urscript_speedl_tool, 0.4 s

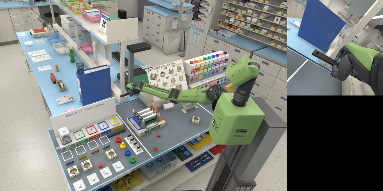R -71 1027 1437, -13 97 22, -52 -25 81, 6, tips 17 32 107, 19 60 109, 6 45 63, -10 43 56. Base. Camera 1209, 3 58 81, 100 -5 0

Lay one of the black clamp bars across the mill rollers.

speedl(in_tool([-0.023, -0.151, -0.026, -0.39, 0.23, -0.40]), a=5)
rq_move(255)
set_thumb([0.000, 0.000, 0.000])
set_index([0.000, 0.000, 0.000])
set_middle([0.000, 0.000, 0.000])
set_ring([0.000, 0.000, 0.000])
set_base([0.000, 0.000, 0.000])
